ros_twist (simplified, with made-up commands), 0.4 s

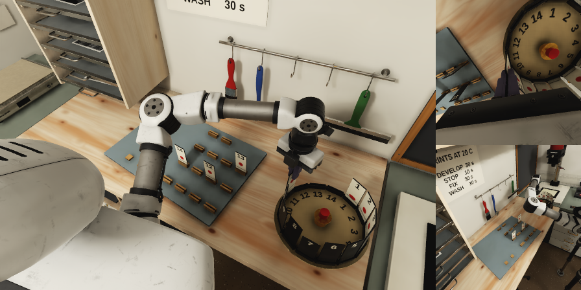R 618 -289 201, 0 0 -100, -49 -87 0, 2. Base. Camera 119 -261 844, 63 25 -74, 31 -95 -5

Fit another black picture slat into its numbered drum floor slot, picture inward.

twist: {linear: {x: -0.001, y: 0.002, z: -0.024}, angular: {x: 0.00, y: 0.00, z: 0.00}}
gripper: {position: 0.000}
cmd_vel: {linear: {x: 0.000, y: 0.000}, angular: {z: 0.000}}
